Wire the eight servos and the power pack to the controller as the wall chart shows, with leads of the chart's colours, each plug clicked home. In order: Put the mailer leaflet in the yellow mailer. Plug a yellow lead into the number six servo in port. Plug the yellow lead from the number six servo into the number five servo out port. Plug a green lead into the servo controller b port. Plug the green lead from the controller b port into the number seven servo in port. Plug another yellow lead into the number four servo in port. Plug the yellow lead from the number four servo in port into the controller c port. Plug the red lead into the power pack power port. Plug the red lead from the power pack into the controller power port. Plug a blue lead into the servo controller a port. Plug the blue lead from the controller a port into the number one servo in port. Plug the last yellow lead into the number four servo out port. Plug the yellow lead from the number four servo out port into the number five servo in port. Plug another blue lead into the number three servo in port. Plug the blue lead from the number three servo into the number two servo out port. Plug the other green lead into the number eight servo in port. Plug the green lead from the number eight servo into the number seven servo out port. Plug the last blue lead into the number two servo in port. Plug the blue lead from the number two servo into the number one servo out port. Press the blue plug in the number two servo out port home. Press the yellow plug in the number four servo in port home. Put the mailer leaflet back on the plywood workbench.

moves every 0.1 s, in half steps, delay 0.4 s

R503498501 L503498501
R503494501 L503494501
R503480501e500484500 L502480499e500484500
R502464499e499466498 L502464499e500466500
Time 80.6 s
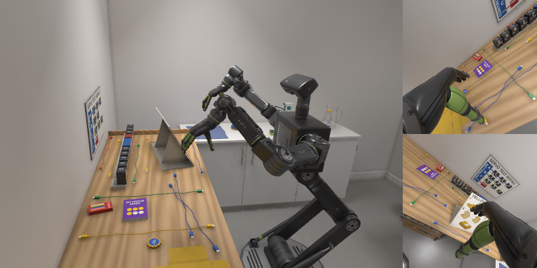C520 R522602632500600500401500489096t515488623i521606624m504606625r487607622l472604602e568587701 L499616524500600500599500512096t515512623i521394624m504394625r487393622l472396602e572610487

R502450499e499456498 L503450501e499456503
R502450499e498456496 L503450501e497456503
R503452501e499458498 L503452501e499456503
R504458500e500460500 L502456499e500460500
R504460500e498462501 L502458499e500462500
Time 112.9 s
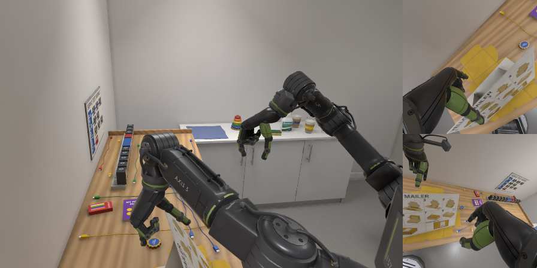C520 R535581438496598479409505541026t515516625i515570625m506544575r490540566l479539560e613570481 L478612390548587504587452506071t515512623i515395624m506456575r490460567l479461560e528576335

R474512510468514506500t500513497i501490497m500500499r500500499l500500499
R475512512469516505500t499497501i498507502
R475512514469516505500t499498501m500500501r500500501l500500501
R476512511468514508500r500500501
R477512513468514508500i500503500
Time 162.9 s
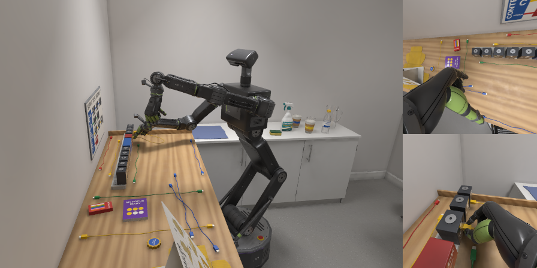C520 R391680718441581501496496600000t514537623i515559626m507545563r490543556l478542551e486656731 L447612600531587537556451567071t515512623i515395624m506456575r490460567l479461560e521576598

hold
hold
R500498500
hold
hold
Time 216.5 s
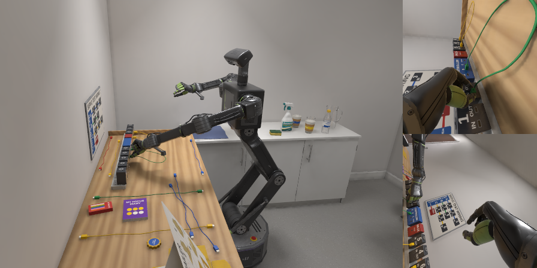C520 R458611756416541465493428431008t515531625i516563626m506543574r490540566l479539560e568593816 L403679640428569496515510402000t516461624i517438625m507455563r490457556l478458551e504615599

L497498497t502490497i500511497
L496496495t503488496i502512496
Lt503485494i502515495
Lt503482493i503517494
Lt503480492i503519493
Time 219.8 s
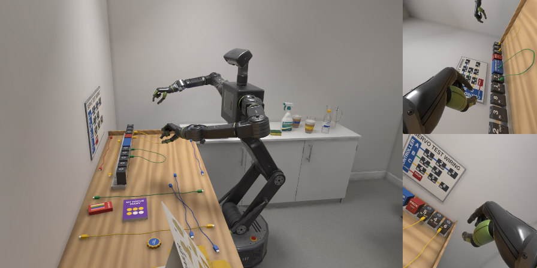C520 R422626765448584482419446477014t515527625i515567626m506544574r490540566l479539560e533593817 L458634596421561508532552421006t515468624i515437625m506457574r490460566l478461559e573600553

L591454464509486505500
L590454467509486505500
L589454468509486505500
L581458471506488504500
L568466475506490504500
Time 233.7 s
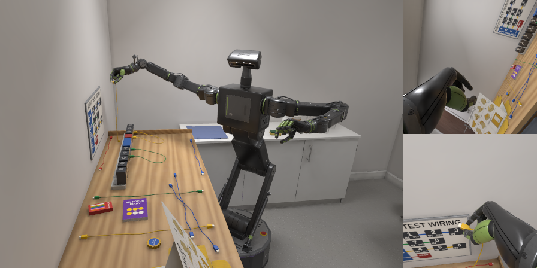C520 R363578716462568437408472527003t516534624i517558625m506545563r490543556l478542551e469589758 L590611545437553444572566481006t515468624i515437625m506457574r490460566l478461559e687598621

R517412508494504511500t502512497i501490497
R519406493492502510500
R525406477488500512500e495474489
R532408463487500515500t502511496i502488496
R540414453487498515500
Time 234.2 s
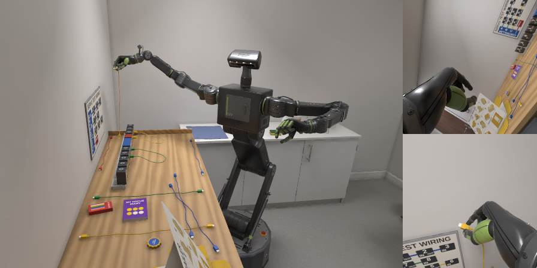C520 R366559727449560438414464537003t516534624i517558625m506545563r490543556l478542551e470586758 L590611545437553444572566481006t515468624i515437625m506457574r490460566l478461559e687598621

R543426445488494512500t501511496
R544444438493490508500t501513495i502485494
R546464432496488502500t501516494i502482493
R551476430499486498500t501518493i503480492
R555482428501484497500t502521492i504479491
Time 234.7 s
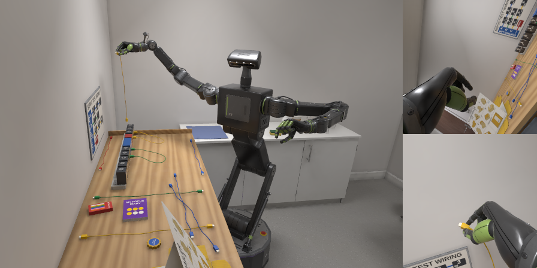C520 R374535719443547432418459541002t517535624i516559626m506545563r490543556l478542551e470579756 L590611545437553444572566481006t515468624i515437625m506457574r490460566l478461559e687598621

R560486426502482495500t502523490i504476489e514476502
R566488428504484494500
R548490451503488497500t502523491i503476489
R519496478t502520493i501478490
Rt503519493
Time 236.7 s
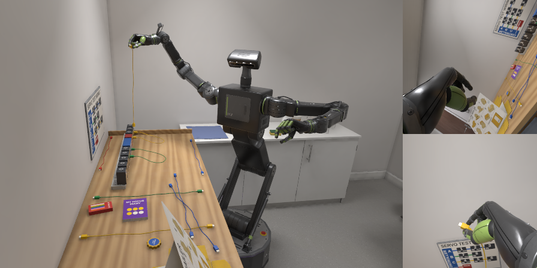C520 R405525685464548420409462518002t517534624i516559626m506545563r490543556l478542551e476569757 L590611545437553444572566481006t515468624i515437625m506457574r490460566l478461559e687598621

R581502438502482495500t502521492i504480491
R584504439501482497500t502523491i504478490e519474498
R584504439501482497500t502524490i502477489
R586506443500480496500t505523490i499477489
R584510443502480495500
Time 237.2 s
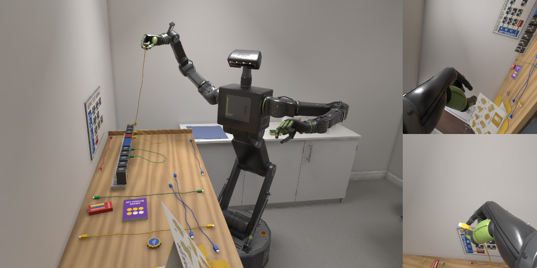C520 R425525669477551417407465505002t516535624i516558625m506545563r490543556l478542551e478565756 L590611545437553444572566481006t515468624i515437625m506457574r490460566l478461559e687598621

R581512447501480497500
R579512446501480497500
R577512447503480497500
R574516446502478495500t506524491i503477490
R569528448504478494500
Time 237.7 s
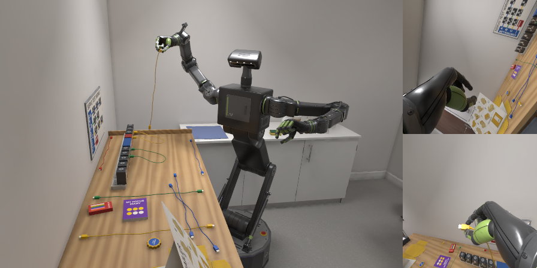C520 R451527651494553415406468487001t514535623i517558625m506545563r490543556l478542551e483557755 L590611545437553444572566481006t515468624i515437625m506457574r490460566l478461559e687598621

R565542450507478492500
R561556450510476489500
R555568452514474487500
R546576457516472486500
R540578462517472483500
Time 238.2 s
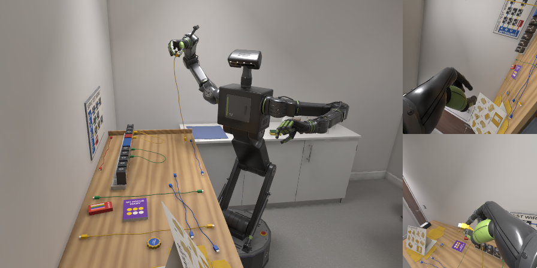C520 R473532637512555417409472468001t517536624i518558626m506545563r490543556l478542551e484551751 L590611545437553444572567481006t515468624i515437625m506457574r490460566l478461559e687598621

R526578470517470483500
R515578480517470485500
R503574492516472488500
R494570501513474490500t504519492i502478491
R482562513507478492500t503512496i500486495
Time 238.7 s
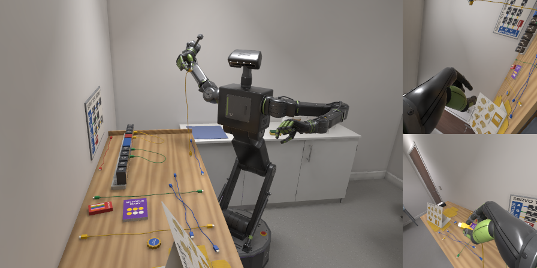C520 R488552626538562431417489445001t517536624i518559626m506545563r490543556l478542551e477550744 L590611545437553444572567481006t515468624i515437625m506457574r490460566l478461559e687598621

R473556522506482495500t503509497i500489496
R461552531504486498500t501509497
R454552539503490501500t500509497
R446552549501494502500
R439554555502496504500t499512496i502487495
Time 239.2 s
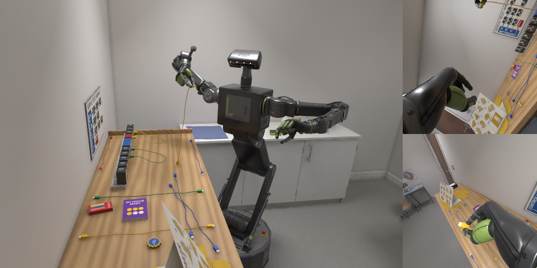C520 R487570626557565449432503427002t519535624i516559626m506545563r490543556l478542551e464564741 L590611545436553444572567481006t515468624i515437625m506457574r490460566l478461559e687598621

R436558556503498505500t500515495i503484494
R435558559505500506500t500517494i503482493e484670466
R438556562506504508500t501520492i504480491
R444554564508508507500t500522491i504477490
R446550565509508509500t500523490i504476489
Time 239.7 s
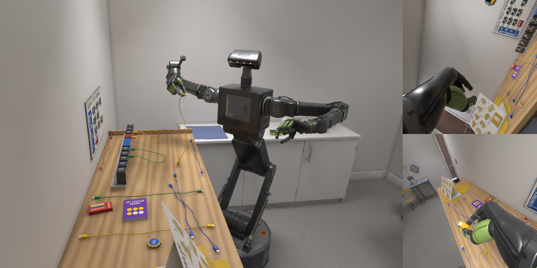C520 R474585639560566455437503422002t519535624i516558625m506545563r490543556l478542551e454602742 L590611545436553444572567481006t515468624i515437625m506457574r490460566l478461559e687598621

R447550566510510511500
R449554561510510511500t503523491e535550513
R449562557511508510500e542538529
R449570546510504513500e546528538
R450578539511502515500e545532530
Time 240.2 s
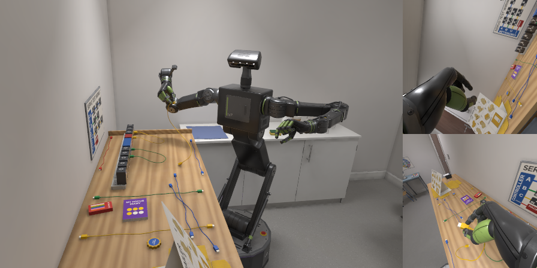C520 R458601656553572455433503426001t516536624i518558625m506545563r490543556l478542551e459632735 L590611545436553444572567481006t515468624i515437625m506457574r490460566l478461559e687598621

R452582533511502515500e542536516
R452582533510504513500
R456580538512504512500
R461580544515502513500
R465580549515502513500
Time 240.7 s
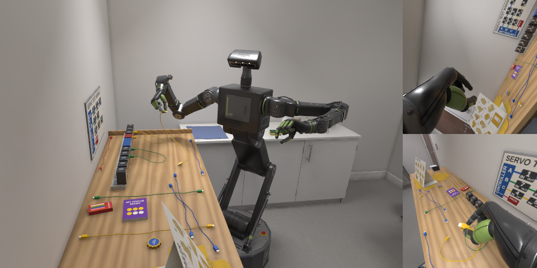C520 R444621669542581459429502430001t516535624i516558625m506545563r490543556l478542551e471642742 L590611545436553444572567481006t515468624i515437625m506457574r490460566l478461559e687598621

R469574547514502511500t503521492i503479491
R480546529510502507500t503519493i503481492
R492516510t503521492i502478491
Rt504518493i499480491
Rt504511497i501488496
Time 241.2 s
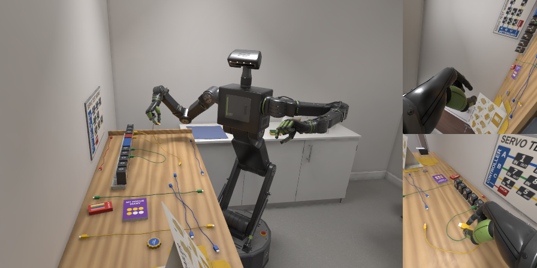C520 R433644681532589468427502432001t516535624i517558625m506545563r490543556l478542551e482650745 L590611545436553444572566481006t515468624i515437625m506457574r490460566l478461559e687598621

R499502498503500501500t502509497i500489496
R490524516506502504500i495488495
R477550537510506507500t502510497i499489496
R471552542509514505500i502490497
R472538535506522504500
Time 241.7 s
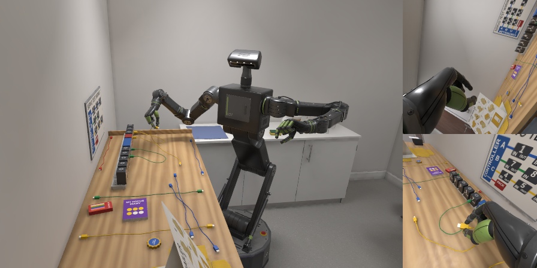C520 R431648684530591470426502433001t517535624i523558626m506545563r490543556l478542551e483651745 L590611545437553444572566481006t515468624i515437625m506457574r490460566l478461559e687598621

R473520528504528505500
R474508521502534504500
R475502518501538502500i501489496
R473500519501538502500t500510497
R473500519499536503500
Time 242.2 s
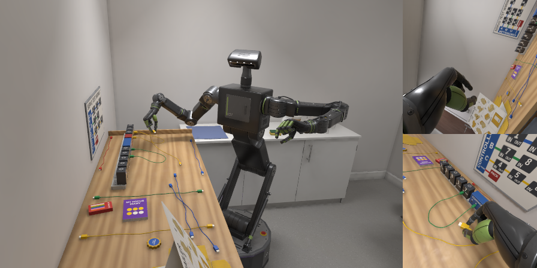C520 R426658692524593474420504441003t518534624i516558626m506545563r490543556l478542551e489653746 L590611545436553444572566481006t515468624i515437625m506457574r490460566l478461559e687598621

R473502519499536503500
R475502518500538500500
R475502518500538500500
R475502518501536502500
R476500520499536503500
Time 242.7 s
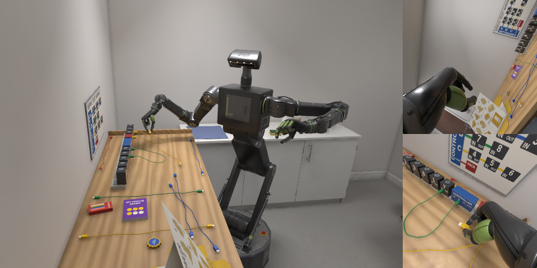C520 R418659699511594467404502473003t517534624i516558625m506545563r490543556l478542551e493656745 L590611545437553444572566481006t515468624i515437625m506457574r490460566l478461559e687598621

R479500521499538503500
R480500523498538501500
R480500524498536501500
R480500524498536501500
R480500524499538503500
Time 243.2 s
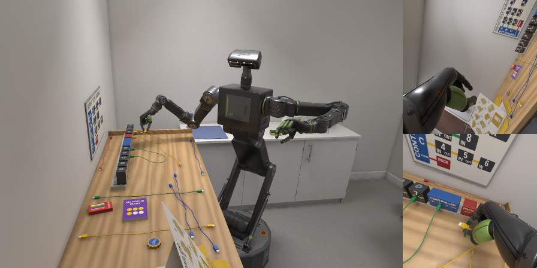C520 R411660704499594465400502507003t517534624i516558625m506545563r490543556l478542551e493659743 L590611545437553444572566481006t515468624i515437625m506457574r490460566l478461559e687598621

R480500523499538503500t500511497
R480500523499536503500
R482500524499536503500
R484502523499538503500e491504491
R486504522496538502500
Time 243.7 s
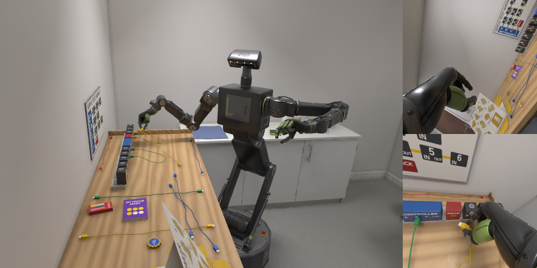C520 R406660711486593466409501541003t517534624i516558625m506545563r490543556l478542551e492660739 L590611545437553444572566481006t515468624i515437625m506457574r490460566l478461559e687598621

R491506519496536502500
R496508520495536504500t499511496
R499510518495536504500
R501510517495536504500
R501512517495536504500
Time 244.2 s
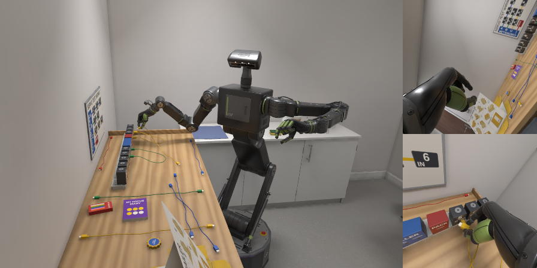C520 R401661718473592470428501569003t517534624i516558625m506545563r490543556l478542551e490662736 L590611545436553444572566481006t515468624i515437625m506457574r490460566l478461559e687598621

R501512517495536504500
R500512515495536504500e497506484
R500512515495536504500
R499514516497536503500
R496520515498536505500
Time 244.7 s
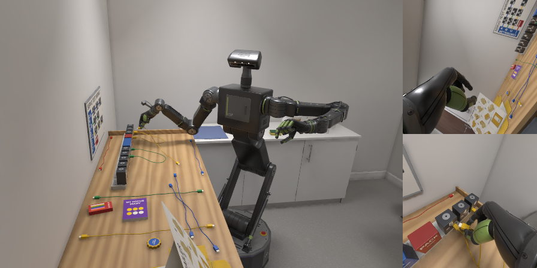C520 R401664723461589477454503589002t515534624i516558625m506545563r490543556l478542551e491665729 L590611545437553444572566481006t515468624i515437625m506457574r490460566l478461559e687598621

R491528509498532505500
R488534503499526503500
R487530501500518500500
R490524498500510500500
R495514498
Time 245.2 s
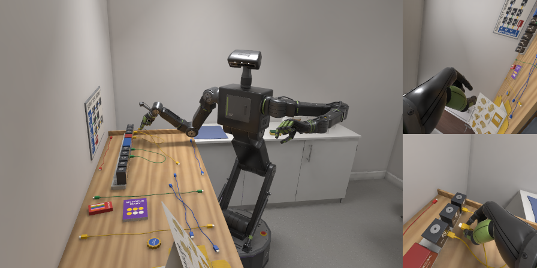C520 R401668728452587488483505598002t515534624i516558625m506545563r490543556l478542551e490667725 L590611545437553444572566481006t515468624i515437625m506457574r490460566l478461559e687598621

hold
R500500500
hold
hold
hold
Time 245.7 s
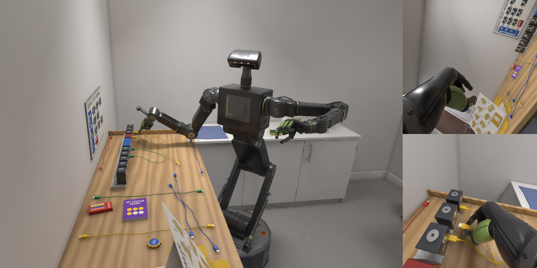C520 R398675728450586494497505600002t515534624i516558625m506545563r490543556l478542551e489668720 L590611545437553444572566481006t515468624i515437625m506457574r490460566l478461559e687598621

hold
hold
hold
hold
hold
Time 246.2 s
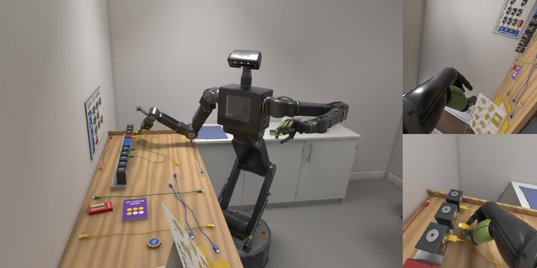C520 R398675728450586494497505600002t515534624i516558625m506545563r490543556l478542551e489668720 L590611545437553444572566481006t515468624i515437625m506457574r490460566l478461559e687598621

R498500501
hold
hold
hold
hold
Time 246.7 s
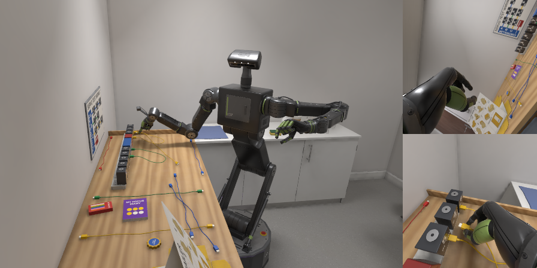C520 R398675728450586494497505600002t515534624i516558625m506545563r490543556l478542551e489668720 L590611545437553444572566481006t515468624i515437625m506457574r490460566l478461559e687598621

hold
hold
hold
hold
R498502501
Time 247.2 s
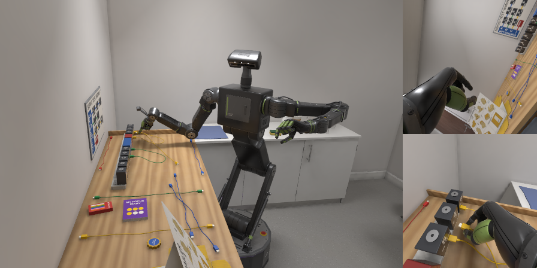C520 R398675728450586494497505600002t515534624i516558625m506545563r490543556l478542551e489668720 L590611545437553444572566481006t515468624i515437625m506457574r490460566l478461559e687598621

R496504502502502499500
R497510503503502497500
R495514504503500497500
R493518503503500497500
R491518504505500496500e496496506
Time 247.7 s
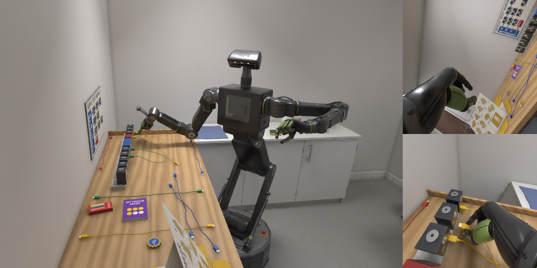C520 R398676729450586494497505600002t515534624i516558625m506545563r490543556l478542551e489668720 L590611545437553444572566481006t515468624i515437625m506457574r490460566l478461559e687598621

R488514503e493494508
R487508501
R488502499502500499500
R488498499
R490498498
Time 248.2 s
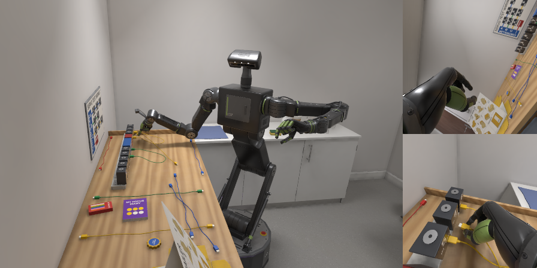C520 R397680730453588498498502600002t515534624i516558625m506545563r490543556l478542551e488667721 L590611545437553444572566481006t515468624i515437625m506457574r490460566l478461559e687598621

R495500498
hold
hold
Rt502510497
hold
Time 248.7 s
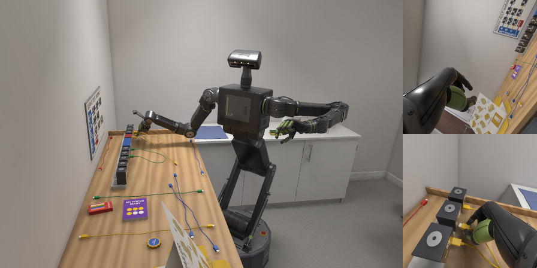C520 R394681730454589498498501600002t515534624i516558625m506545563r490543556l478542551e486667721 L590611545437553444572566481006t515468624i515437625m506457574r490460566l478461559e687598621

hold
hold
hold
R497500499
R496502500
R493502499
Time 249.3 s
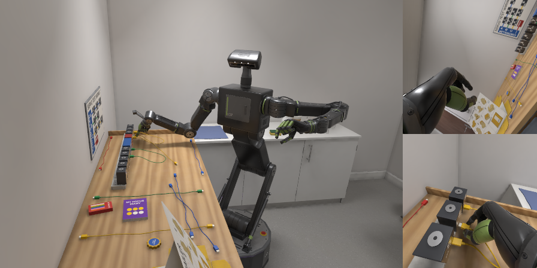C520 R394681730454589498498501600002t516534624i516558625m506545563r490543556l478542551e486667721 L590611545437553444572566481006t515468624i515437625m506457574r490460566l478461559e687598621

R491500500
R490498498
R488500497t501512496i502488496
R487500495t502514495i503486495
R484500494t503517494i503483493
R482502495t504519493i504480492
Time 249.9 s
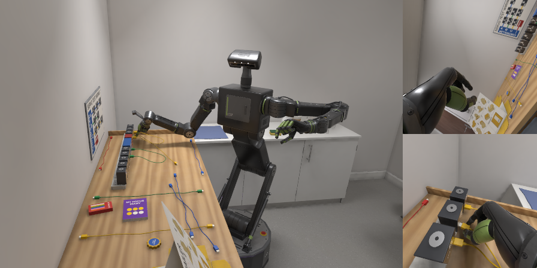C520 R393681730454589498498501600002t516534624i516558625m506545563r490543556l478542551e485666720 L590611545436553444572566481006t515468624i515437625m506457574r490460566l478461559e687598621

R480502496t505520492i504477490
Rt506522491i504475489
R486500493
hold
Rt509521492
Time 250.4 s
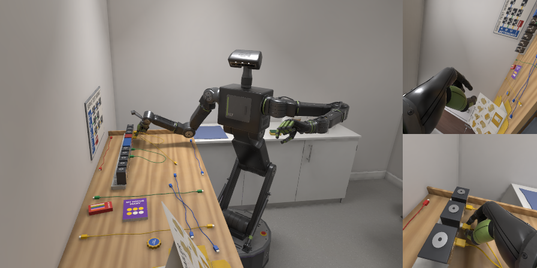C520 R391682730454589499498501600001t514536623i517559625m506545563r490543556l478542551e484666719 L591611545436553444572567481006t515468624i515437625m506457574r490460566l478461559e687598621

R487502495498500501500
R485500492498504501500
R482498491500508500500
R481500493
R480502494
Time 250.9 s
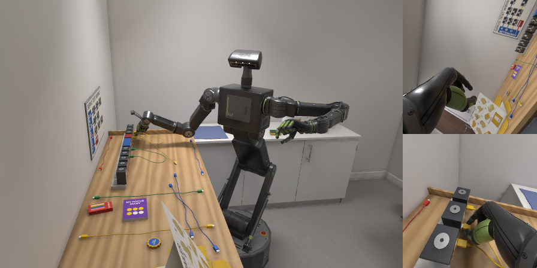C520 R391681729454589499499501600000t512537623i516559626m506545563r490543556l478542551e483665719 L591611545436553444572567481006t515468624i515437625m506457574r490460566l478461559e687598620

R480502496499496503500
R483502497499494503500t506520492
R493502499499494503500
R501502502499494503500
R506502504
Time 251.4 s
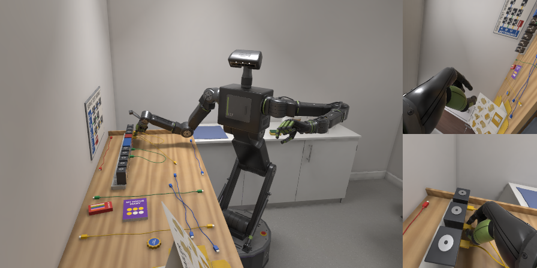C520 R390681729455589501503501600000t511538623i516560626m506545563r490543556l478542551e480664717 L591611545436553444572567481006t515468624i515437625m506457574r490460566l478461559e687598620

R508502503500496500500
R505502502
Rt503519492i504477490
R498500501t504522491i505475489
R493500499t503522491
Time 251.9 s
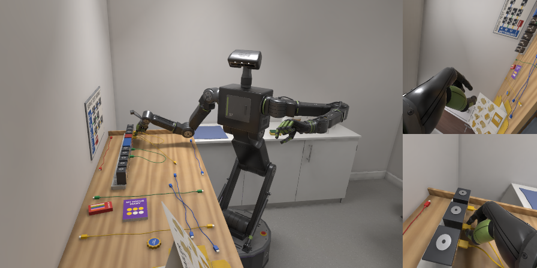C520 R390681729453588499499501600000t513537623i516559626m506545563r490543556l478542551e483666719 L590611545437553444572566481006t515468624i515437625m506457574r490460566l478461559e687598621

R493498499
Rt503515495i503482493
Rt505517494i504480492
Rt504515495i503483493
Rt504518493i503480492
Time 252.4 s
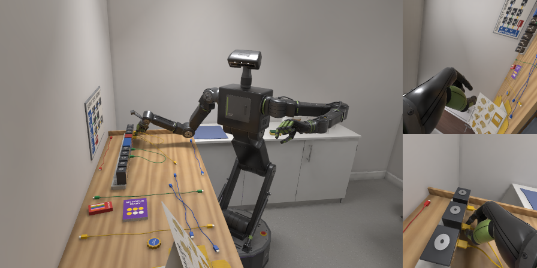C520 R390681730454589498498501600000t512536623i516559625m506545563r490543556l478542551e483665719 L590611545436553444572567481006t515468624i515437625m506457574r490460566l478461559e687598621

Rt504520492i502478490
Rt503517494i503482493 L497500499t500505500i500496500
Rt501506498i500494498 L491504495504498498500
Rt500498500i497501500 L481512491508496498500
R497496499t500497500i499503500 L465524486514492498500
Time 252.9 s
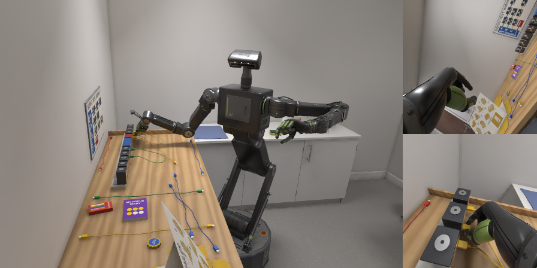C520 R390681730454589498498501600001t512536623i516558625m506545563r490543556l478542551e483665719 L590611545436553444572567481006t515468624i515437625m506457574r490460566l478461559e687598621

R502488499 L452536478521488497500
R509472500 L439548473527484496500
R515458500e500494513 L428554474531482496500
R520444495500494500500t502499501i500501500m500499505r500498504l500500503 L423558481531482496500
R520438491502488499500i499501500m500499504r500499503l500499503 L420560489530482497500
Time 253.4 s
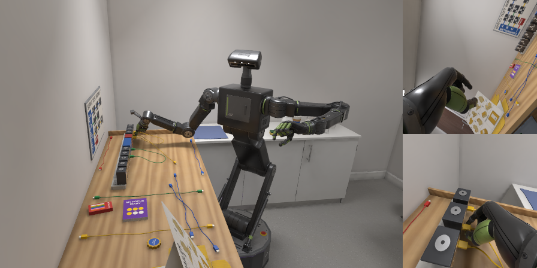C520 R390681730454589498498501600004t511534623i516561626m506545563r490543556l478542551e483665719 L587614543439557445573567487013t515473624i515434625m506457574r490460566l478461559e687597617

R516440482503482501500t502499501m500499508r500498507l501498506 L418558498530484499500
R511446471503474503500t502499501m500500505r500500504 L419556507530488499500
R507454462503468503500r500500504l500500503 L425550515528492498500
R502460457503464503500m500500502r500500502l500500502e499494518 L437542520524496500500
R500462456504462505500m500500502r500500502 L456530518518498501500
